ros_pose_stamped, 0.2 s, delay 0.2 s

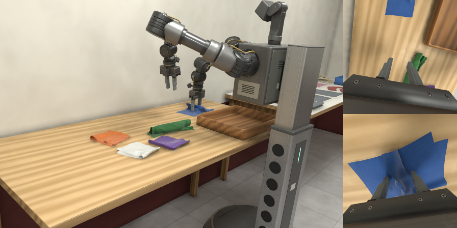R 546 -26 822, 0 0 -100, 10 -99 0, 58. L 471 273 1002, 2 -21 -98, -100 -9 0, 39. Base. Camera -769 1437 1346, 70 -66 -28, -67 -74 7
right_pose: {position: {x: 0.5456, y: -0.0258, z: 0.8221}, orientation: {x: -0.999, y: -0.051, z: 0.002, w: 0.001}}
right_gripper: {position: 0.0577}
left_pose: {position: {x: 0.4705, y: 0.2732, z: 1.0015}, orientation: {x: 0.733, y: -0.671, z: 0.079, w: 0.071}}
left_gripper: {position: 0.0389}
base: {forward: 0.0000, left: 0.0000, turn_left: 0.000}

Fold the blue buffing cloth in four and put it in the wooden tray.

right_pose: {position: {x: 0.5458, y: -0.0263, z: 0.8241}, orientation: {x: -0.999, y: -0.051, z: 0.001, w: 0.002}}
left_pose: {position: {x: 0.4724, y: 0.2690, z: 0.9983}, orientation: {x: 0.734, y: -0.672, z: 0.076, w: 0.069}}
base: {forward: -0.0001, left: 0.0000, turn_left: 0.000}
